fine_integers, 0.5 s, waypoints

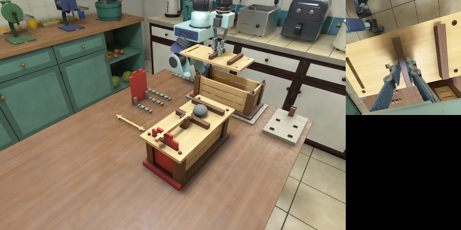R 376 -363 235, 0 0 -100, 100 0 0, 17. Base. Camera 869 -1324 625, -50 62 -60, 77 63 0
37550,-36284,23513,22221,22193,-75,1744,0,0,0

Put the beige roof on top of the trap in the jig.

37456,-36242,23718,22204,22174,-55,139,7814,839,12
